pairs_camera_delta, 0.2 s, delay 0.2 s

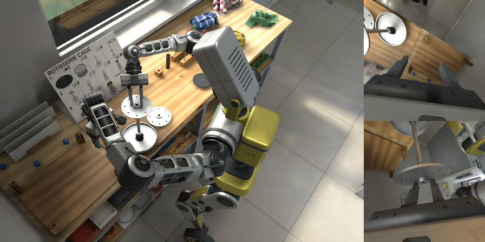R -188 -74 1239, 7 99 9, 99 -9 14, 29. L -294 59 1131, -7 58 81, -42 72 -55, 80. Base. Camera 1276, 7 -58 -81

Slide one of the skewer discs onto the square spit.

R: position x=-2 y=+20 z=+28 rotation rx=-0.1 ry=+0.0 rz=+0.0 grip=-29 | L: position x=+0 y=+0 z=+0 | base forward=+0 left=+0 turn_left=+0.0
